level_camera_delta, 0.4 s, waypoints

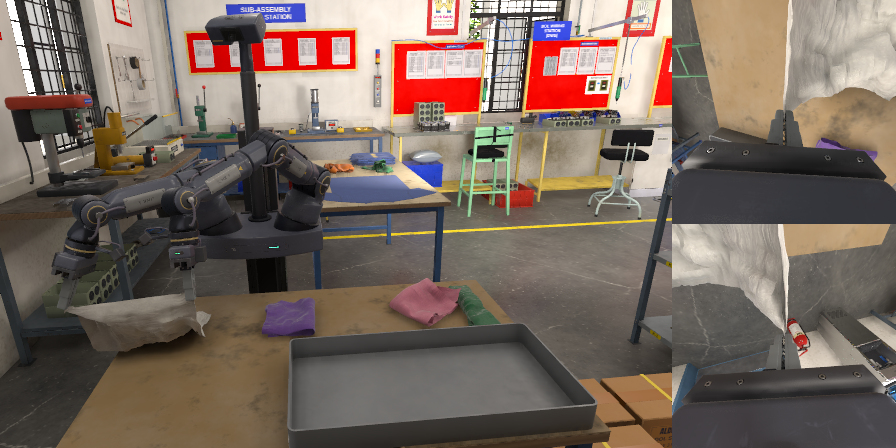R -644 478 900, -32 90 -29, 12 -26 -96, 2. L -359 479 927, 6 96 -27, -9 27 96, 2. Base. Camera 665, -1 32 95, 100 3 0

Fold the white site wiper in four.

R504534465491500500498 L504533464490501499498 B500500500
